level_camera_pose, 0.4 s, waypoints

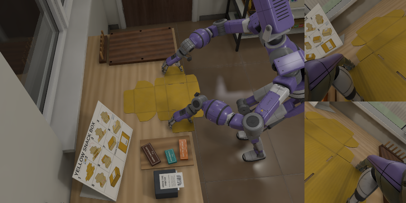R 34 1413 1315, 3 100 0, -100 3 -7, 96, tips 15 -12 123, 21 106 124, 4 107 125, -13 107 122. L 62 1413 907, 4 100 -1, 100 -4 6, 96, tips 15 12 123, 21 -105 124, 4 -107 125, -13 -107 122. Base. Camera 1429, -6 80 60, 100 7 0
R509853579503600500400503493096t500500500i500500500m500500500r500500500 L516853477504600499600496506096t500500500i500500500m500500500r500500500 B500500500

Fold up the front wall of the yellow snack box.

R512854579505600500400505493096i500499500m500496501 L520854477505600500600495507096i500501501m500503501
